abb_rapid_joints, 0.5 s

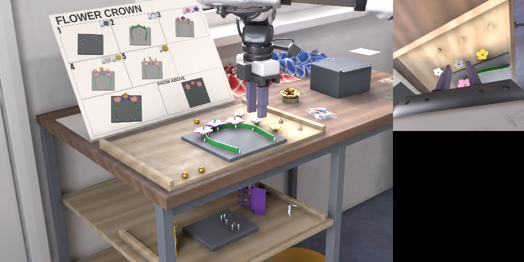R joints -37 97 106 107 88 73 44, 703 -118 45, 1 1 -100, -92 39 0, 34. Torso joints 621. Camera 6 875 469, 62 -70 -36, -76 -65 -4
MoveAbsJ [-36.8,97.2,106.3,107.4,88.4,72.9,43.7], vmax, fine, tool0;
g_MoveTo 33.6;
Set_torso [620.5];

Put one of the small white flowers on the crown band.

MoveAbsJ [-36.4,96.1,107.7,106.8,89.8,71.8,43.5], vmax, fine, tool0;
g_MoveTo 19.6;
